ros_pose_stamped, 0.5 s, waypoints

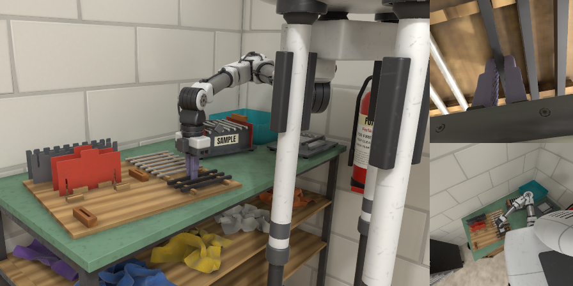R 425 246 36, 0 0 -100, -98 -21 0, 9. Base. Camera -523 687 413, 85 -46 -26, -47 -88 2
pose: {position: {x: 0.4255, y: 0.2459, z: 0.0358}, orientation: {x: -0.779, y: 0.627, z: 0.000, w: 0.000}}
gripper: {position: 0.0094}
base: {forward: 0.0000, left: 0.0000, turn_left: 0.000}

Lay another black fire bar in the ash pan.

pose: {position: {x: 0.4394, y: 0.2385, z: 0.0780}, orientation: {x: -0.779, y: 0.627, z: 0.000, w: 0.000}}
gripper: {position: 0.0003}
